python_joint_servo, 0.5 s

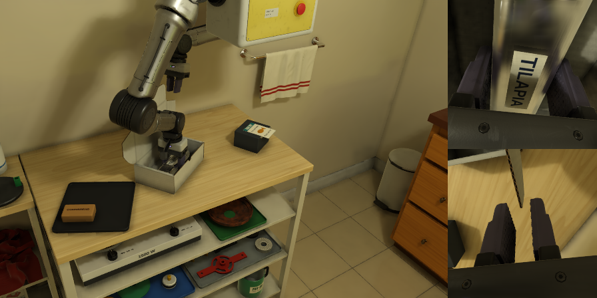R joints 53 4 -96 96 59 -72 -27, 305 137 246, -15 24 -96, 85 52 0, 19. L joints -18 40 -48 104 12 -63 -6, 141 239 38, 0 -1 -100, 85 53 -1, 54. Torso joints 754. Base. Camera -939 853 912, 66 -52 -55, -59 -81 5
right.servo_j([0.919, 0.065, -1.680, 1.674, 1.037, -1.257, -0.478])
right.gripper.move(0.019)
left.servo_j([-0.306, 0.693, -0.835, 1.816, 0.216, -1.093, -0.097])
left.gripper.move(0.054)
torso.move(0.754)
base.move(0.000, 0.000, 0.000)

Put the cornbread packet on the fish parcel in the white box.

left.servo_j([-0.299, 0.676, -0.839, 1.770, 0.213, -1.063, -0.105])
left.gripper.move(0.074)
